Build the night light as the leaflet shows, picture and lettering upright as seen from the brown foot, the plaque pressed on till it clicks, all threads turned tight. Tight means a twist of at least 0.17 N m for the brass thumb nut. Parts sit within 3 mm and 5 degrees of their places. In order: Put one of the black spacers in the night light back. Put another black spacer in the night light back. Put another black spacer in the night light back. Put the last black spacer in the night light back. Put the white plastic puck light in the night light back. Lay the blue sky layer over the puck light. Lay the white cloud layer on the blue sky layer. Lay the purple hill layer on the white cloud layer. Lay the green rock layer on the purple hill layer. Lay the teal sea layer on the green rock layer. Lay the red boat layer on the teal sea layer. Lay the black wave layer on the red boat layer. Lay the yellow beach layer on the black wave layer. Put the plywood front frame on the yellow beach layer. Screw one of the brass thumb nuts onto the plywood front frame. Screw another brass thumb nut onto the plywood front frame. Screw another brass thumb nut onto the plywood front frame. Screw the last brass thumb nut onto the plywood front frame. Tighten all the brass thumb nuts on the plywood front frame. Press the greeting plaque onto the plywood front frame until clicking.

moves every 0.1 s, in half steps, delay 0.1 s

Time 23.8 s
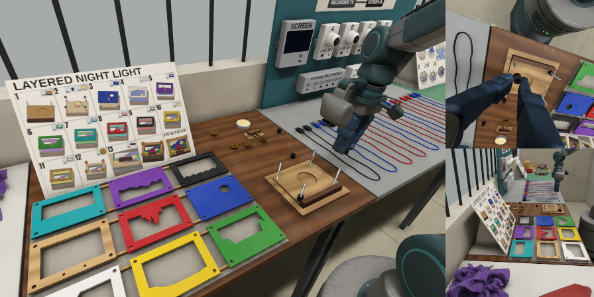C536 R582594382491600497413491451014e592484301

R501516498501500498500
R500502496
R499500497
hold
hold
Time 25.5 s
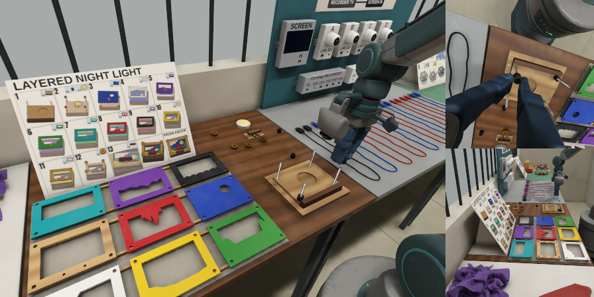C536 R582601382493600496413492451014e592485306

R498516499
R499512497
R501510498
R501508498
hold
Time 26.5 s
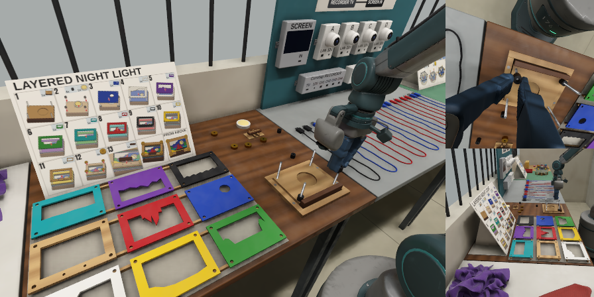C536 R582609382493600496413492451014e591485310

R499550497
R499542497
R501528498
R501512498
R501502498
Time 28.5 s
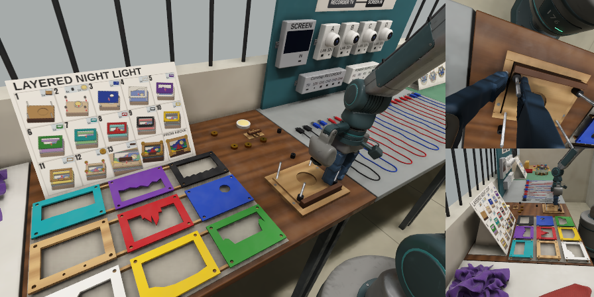C536 R582620382493600496413492451024e591487319

R499454497
R499428497
R500416500500500500504
R492422514
R482440531
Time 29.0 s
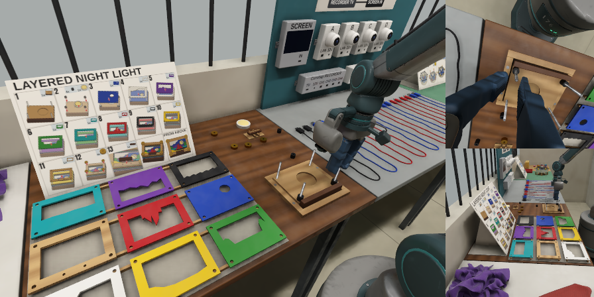C536 R582607382493600497413492451024e591485309

R463470562497500501500
R449494586
R441506600498500503500
R442508598
R451512582501500503500
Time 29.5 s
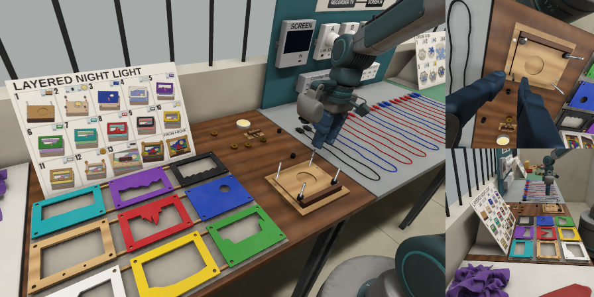C536 R572600400492600495413491451028e588488322

R462516563501500503500
R478524538
R489534519
R495546504
R498552499
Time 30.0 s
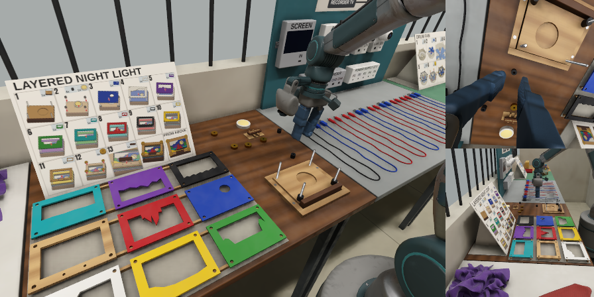C536 R563606415491599494413489451028e584493338

R501536498
R501516498
hold
hold
hold
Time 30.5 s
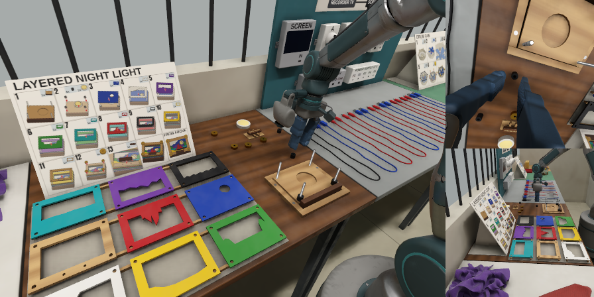C536 R563614415491599495413489451028e584495341

R499518497
R498536496
R498544499
R501538498
R503530499
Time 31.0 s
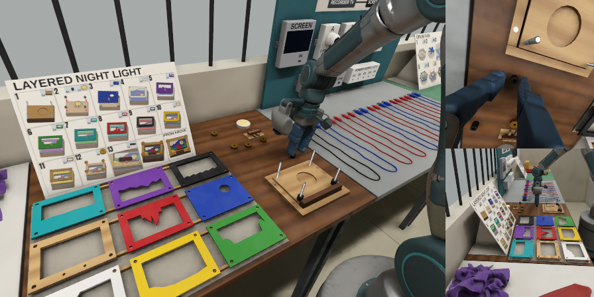C536 R563621415491599495413489451028e583497345

R503520499
R501510498
hold
hold
R501500498500500500472
hold
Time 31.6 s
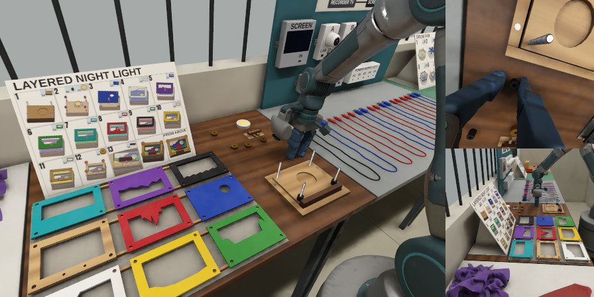C536 R563625415490599495413489451028e582499347

hold
hold
hold
hold
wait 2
R501478498
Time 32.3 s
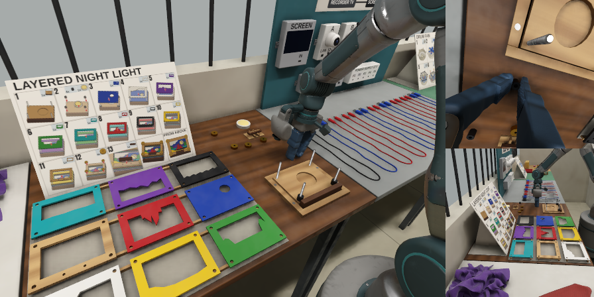C536 R563625415490599495413489451014e583499347

R501452498
R503426495
R507412488
R516406472
R526406455499500497500
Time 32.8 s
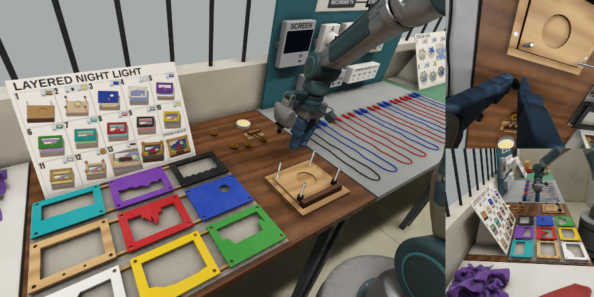C536 R564612414490599496413490451014e584494339

R535410442500500496500
R537420438
R529454452499500497500
R517492470
R507530488
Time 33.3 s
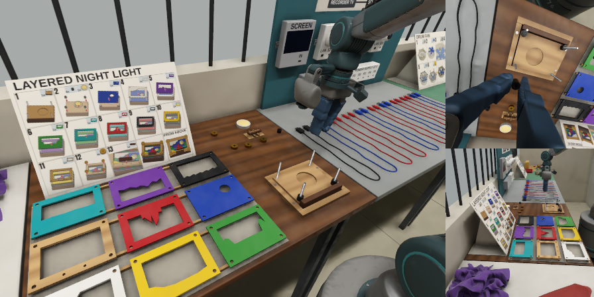C536 R572591401492600497413492451014e589487318

R503546495
R501536498
R499516497
hold
hold
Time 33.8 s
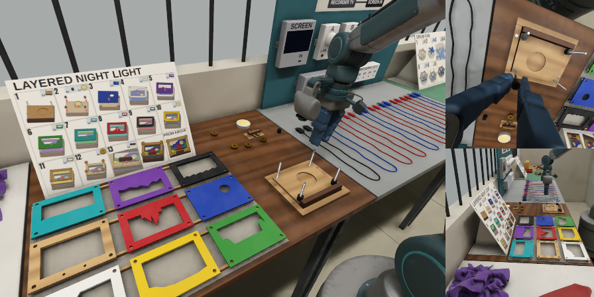C536 R572599400493600496413492451014e589487321

R501498498
hold
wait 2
R499508497
R498518499
R498524499
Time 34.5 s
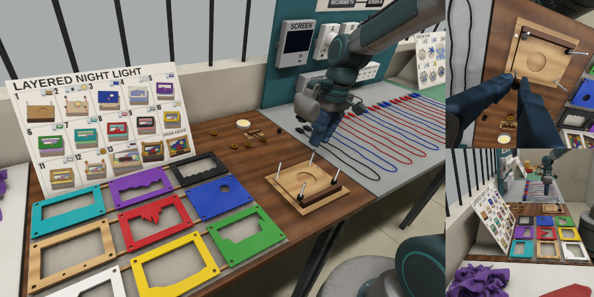C536 R572601400493600496413492451014e589487321

R498522499
R499516497
R501510498
R501508498
R501508498
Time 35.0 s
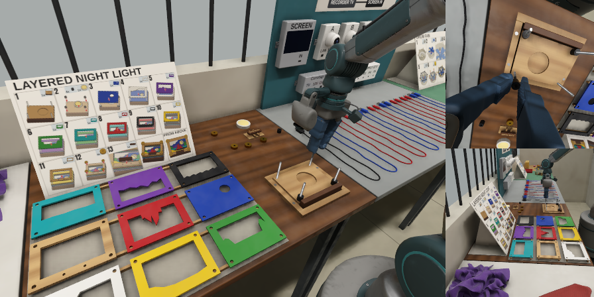C536 R572606400493600496413492451014e588488324

hold
hold
hold
R499518497
R499538497
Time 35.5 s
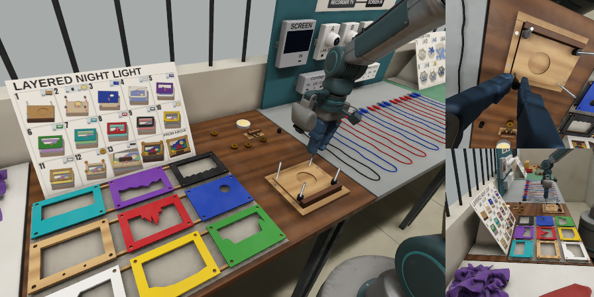C536 R572607400493600496413492451014e588488325

R500552500
R500550500
R499542497
R499528497
R501512498
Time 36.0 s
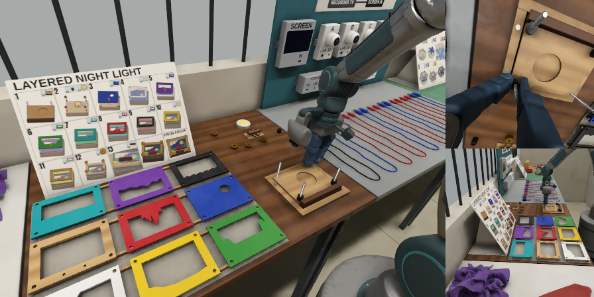C536 R572619400493600496413492451014e587491332

R501502498
hold
hold
R501500498500500500510
hold
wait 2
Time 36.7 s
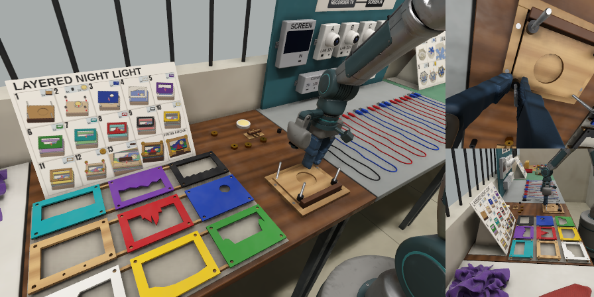C536 R572620400493600496413492451022e587491333

R499498497
R499496497
R498496496
hold
hold
hold
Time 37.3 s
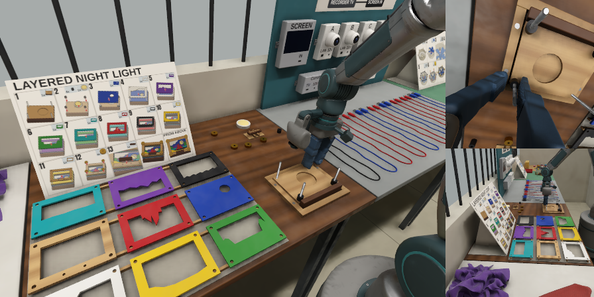C536 R572620400493600496413492451024e587491333

R501474498
R501450498
R501424498
R499414502500500500503
R495424518
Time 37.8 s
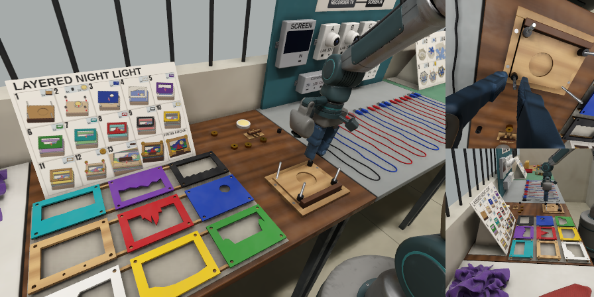C536 R572609400493600497413492451024e588489327

R491446541
R483478575
R474504603
R471520617499498502500
R471522617
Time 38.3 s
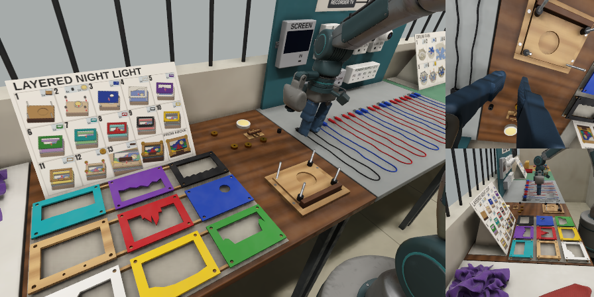C536 R568601418493600496413492451027e586492334

R471520615501500503500
R471518615
R474518610
R477520597501500503500
R484532564
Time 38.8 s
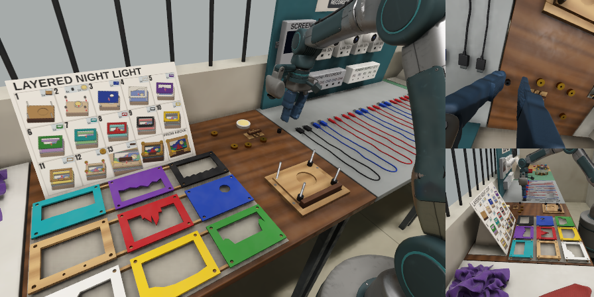C536 R561606448492599494414490451027e581508360

R493542533
R497532510
R499514502
hold
R501500498
